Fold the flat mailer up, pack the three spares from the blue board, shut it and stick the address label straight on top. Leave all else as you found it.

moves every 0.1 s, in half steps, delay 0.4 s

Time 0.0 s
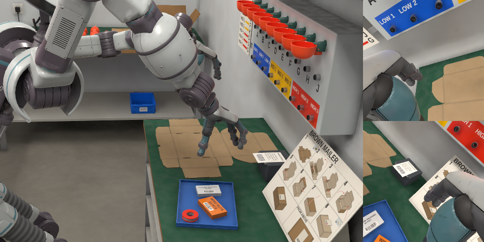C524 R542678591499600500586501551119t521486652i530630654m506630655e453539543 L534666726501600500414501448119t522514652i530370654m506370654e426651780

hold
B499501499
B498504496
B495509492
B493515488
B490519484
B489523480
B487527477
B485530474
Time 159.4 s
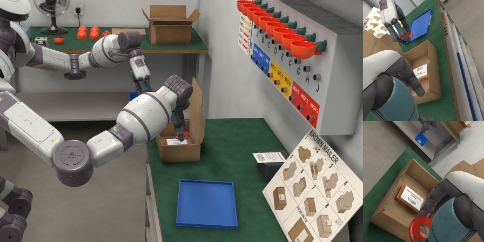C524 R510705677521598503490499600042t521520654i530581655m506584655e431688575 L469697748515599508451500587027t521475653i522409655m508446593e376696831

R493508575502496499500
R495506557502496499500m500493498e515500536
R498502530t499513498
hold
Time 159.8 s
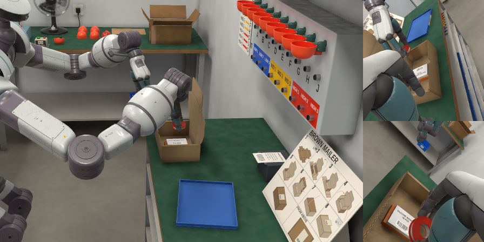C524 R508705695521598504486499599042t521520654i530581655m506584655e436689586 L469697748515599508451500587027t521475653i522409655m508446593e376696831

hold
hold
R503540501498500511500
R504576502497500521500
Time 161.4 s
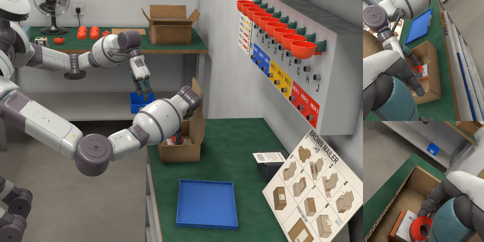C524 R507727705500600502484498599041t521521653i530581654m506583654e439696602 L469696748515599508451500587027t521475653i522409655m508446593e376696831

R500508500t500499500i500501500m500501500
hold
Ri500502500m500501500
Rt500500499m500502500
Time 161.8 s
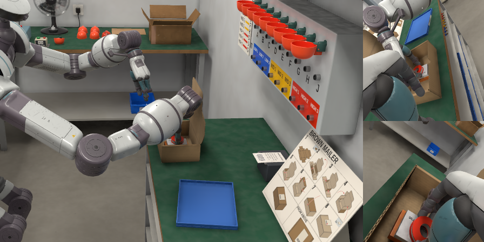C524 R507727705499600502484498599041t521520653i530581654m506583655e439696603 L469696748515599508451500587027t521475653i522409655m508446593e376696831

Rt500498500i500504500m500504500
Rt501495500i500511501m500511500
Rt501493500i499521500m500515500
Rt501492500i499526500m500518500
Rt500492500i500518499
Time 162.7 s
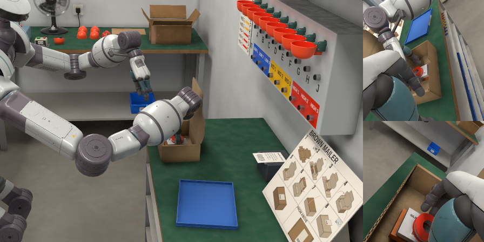C524 R507729705499600501484499599077t521509653i529607654m506604654e439696603 L469697748515599508451500587027t521475653i522409655m508446593e376696831

Rt500503500
hold
hold
R500494500501500497500
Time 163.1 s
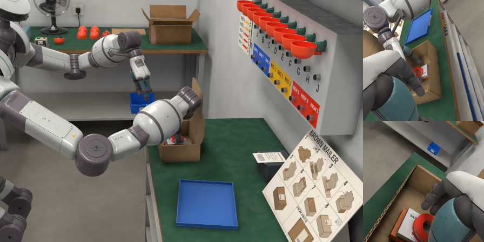C524 R507728705500600501484499599075t521510653i530605655m506606654e439696603 L469697748515599508451500587027t521475653i522409655m508446593e376696831

R497462499502500489500e501484480
R496426498504500481500
R493406497505500475500
R493414500503500476500
R497446499502500484500
R500480500
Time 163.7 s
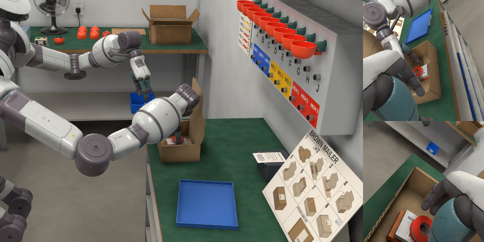C524 R507723705505600502484499599075t521510653i530605655m506606654e439695601 L469697748515599508451500587027t521475653i522409655m508446593e375696831

hold
hold
hold
Rt500498501i499504501m500494499
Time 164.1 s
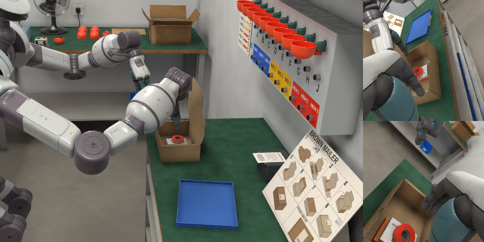C524 R507709705519598504484499599075t521510653i530605655m506606654e439690596 L469696748515599508451500587027t521475653i522409655m508446593e375696831

Rt500490501i497512501m500474488
Rt500482500i494515500m501458466
Rt500482499i493518497m502459448
Rt500486498i495512497m502476459
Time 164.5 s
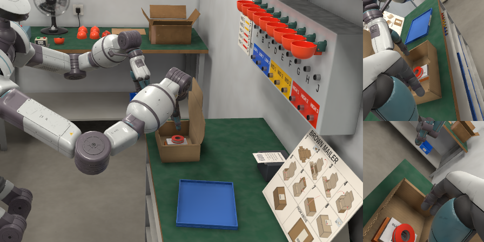C524 R507709705518598504484499599075t521510653i529605655m506606654e439690595 L469697748515599508451500587027t521475653i522409655m508446593e375696831

Ri498507498m501492479
Rm501497491
Rm500500493
hold
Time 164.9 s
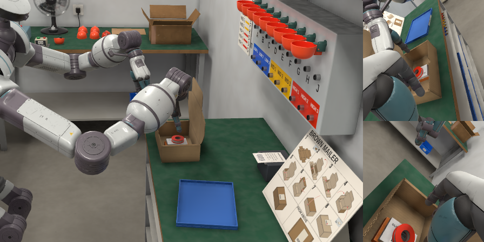C524 R507709705518598504484499599081t521491653i523625654m507558610e439690595 L469697748515599508451500587027t521475653i522409655m508446593e375696831

R505496482502494499500t500507502i500491502 L511500502500508500500t500497500i500503500
R515488447502480499500t500511502i500489502 L532498508500522500500
R523482417501468497500t500513501i500489501 L551498511501534497500t501493499i501507499m500500497
R527480404501464497500t500511500i500491500 L558498511501538497500t500499500i500502500m501500500
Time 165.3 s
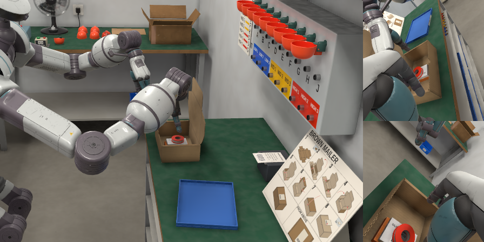C524 R507709705518598504484499599085t521486652i522629653m508554593e439690595 L469697748515599508451500587027t521475653i522409655m508446593e375696831

R529480408499464498500t500509499i500491500 L558498511499538498500t500498500i500503500m501500500
R532478411499464498500t500509500i500490500e510464486 L557498512499538498500t500502501i500499501m500500502
R535478419499464498500t500509500i500489500e514460495 L557498512501538497500t500501500i500499500
R540478423500464500500t500510500i500489500e517460508 L557498512501538497500
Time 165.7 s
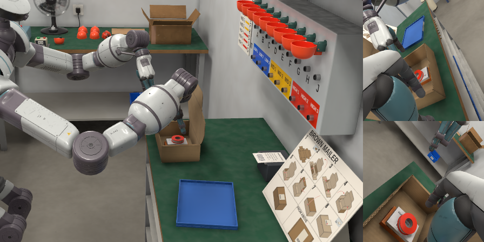C524 R510706693519598508468499595066t521499654i522617655m508555593e438689592 L476696750517598506468500595020t522470653i522414654m508446591e380695829

R545480431500464500500t500510500i500489500e525456522 L557496512501538497500
R550480438497464499500t500510500i500489500 L558500514501538497500
R552480445496466498500t500509500i500489500 L559498513501538497500
R552480453496468498500t500509500i500495500 L559496513502538499500
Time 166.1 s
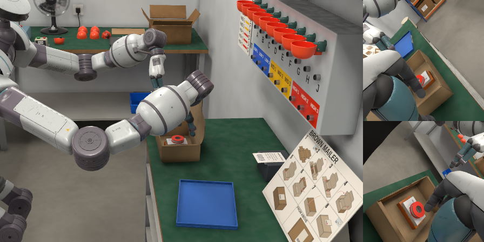C524 R518701674518597514442498581046t521512653i522602655m508555593e440681589 L490695753519598499499501600022t522472653i522413655m509446593e394692820

R546484461496470498500t500508500i500495500e529430546 L558498511503538498500
R539488469496476498500t500501499i500495499e524432539 L558498511502538496500
R526490475497484499500t500499500i500499500e516452530 L558498511502536496500e556432458
R512496489t500501500i500499500 L556500511502534496500e552422460
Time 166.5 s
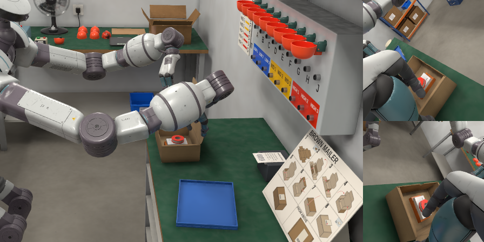C524 R529697662515597519424499565029t521523653i522590655m508554593e447670597 L502695755519598493527502596022t522472653i522413655m509446593e406686811

R505498497499498498500t500504500i500497500 L548498511503530498500e545422460
Rt500501500i500499500 L539498508503524498500e538438460
Rt500501500 L528498505503516498500e526460468
Rt500501500
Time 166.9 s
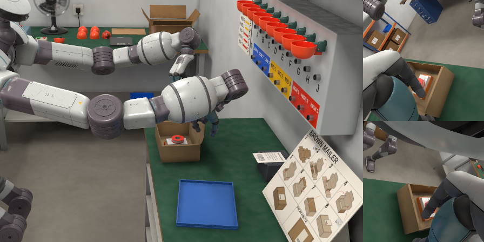C524 R534695657512597520416499554025t521525653i522587655m508554593e450661603 L513695757519597488550501587022t522472653i522413655m509446593e416677803

Ri500501500 L504500502
hold
hold
R498500530 L499502467
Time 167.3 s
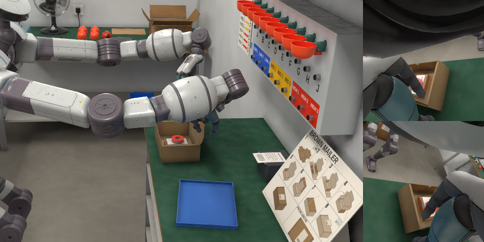C524 R535695657513597520416500554022t521528653i522586655m508554593e450660604 L520695759518597486563500578022t522472653i522413655m509446593e425664794

R496500563 L500502432500496500500
R489500584502508499500 L505502415499488498500
R486500579503520498500 L509500424497478495500
R489500551505528497500 L506498448496472493500e487526516
